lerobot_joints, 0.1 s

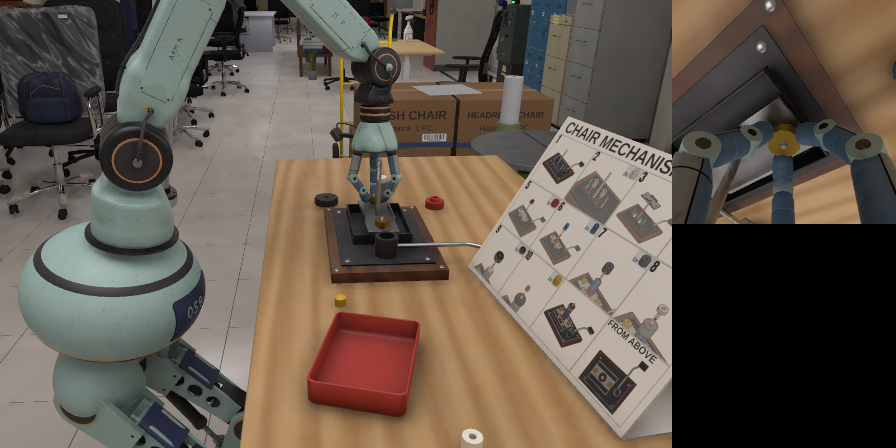R joints -28 12 112 -13 48 0, 369 181 911, 2 -8 -100, 81 59 -3, 21, tips 0 -18 147, 15 10 146, -17 9 146. Torso joints 194. Base. Camera 454 -907 1304, -14 91 -39, 99 15 0
{"j1.pos": -28.3, "j2.pos": 12.3, "j3.pos": 112.1, "j4.pos": -12.5, "j5.pos": 48.3, "j6.pos": 0.4, "grip.pos": 15, "thumb_x.pos": 0.0, "thumb_y.pos": -18.2, "thumb_z.pos": 146.6, "index_x.pos": 15.0, "index_y.pos": 10.2, "index_z.pos": 145.7, "middle_x.pos": -17.4, "middle_y.pos": 8.8, "middle_z.pos": 146.1, "t1.pos": 194.0, "forward.pos": 0.0, "left.pos": 0.0, "turn_left.pos": 0.0}

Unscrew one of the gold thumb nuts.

{"j1.pos": -28.4, "j2.pos": 12.3, "j3.pos": 112.0, "j4.pos": -12.7, "j5.pos": 48.5, "j6.pos": -28.3, "grip.pos": 5, "thumb_x.pos": 0.0, "thumb_y.pos": -5.9, "thumb_z.pos": 140.8, "index_x.pos": 2.9, "index_y.pos": -2.3, "index_z.pos": 138.8, "middle_x.pos": -0.3, "middle_y.pos": 1.0, "middle_z.pos": 137.1, "t1.pos": 194.0, "forward.pos": -0.1, "left.pos": 0.0, "turn_left.pos": 0.0}
